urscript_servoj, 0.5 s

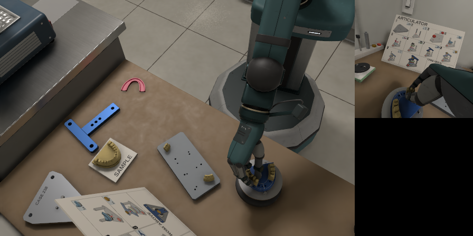R joints -3 28 103 3 39, 698 65 80, 23 39 -89, 89 -46 3, 1, tips 15 35 124, 16 60 126, 6 44 66. Torso joints 491. Camera 987 71 797, -45 -27 -85, -39 92 -9
servoj([-0.0494, 0.4813, 1.8026, 0.0506, 0.6830])
rq_move(252)
set_thumb([0.015, 0.035, 0.124])
set_index([0.016, 0.060, 0.126])
set_middle([0.006, 0.044, 0.066])
set_torso([0.491])

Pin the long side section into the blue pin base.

servoj([-0.0489, 0.4843, 1.8038, 0.0462, 0.6827])
rq_move(255)
set_thumb([0.016, 0.040, 0.123])
set_index([0.017, 0.055, 0.125])
